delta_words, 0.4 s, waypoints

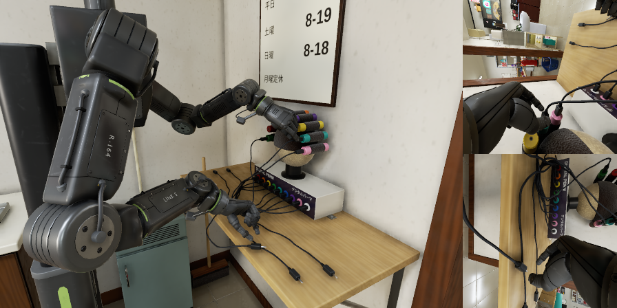R 50 399 585, 56 72 -40, 59 0 81, 10, tips 13 24 104, 13 55 105, 5 37 62, -8 34 56, -18 33 50. L 188 187 784, 61 73 31, -46 0 89, 6, tips 15 -28 104, 13 -55 106, 5 -38 53, -8 -36 48, -19 -35 42. Base. Camera 444, -1 29 96, 100 2 0

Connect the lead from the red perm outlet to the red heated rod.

R left 2 up 1 near 1 ccw 3 tipright 1 open 1t500500500i500500500m500499499l500500500 L left 84 up 1 away 30 ccw 6 open 3t499504500i500501500m500502506r500502505l500501503 B500500499
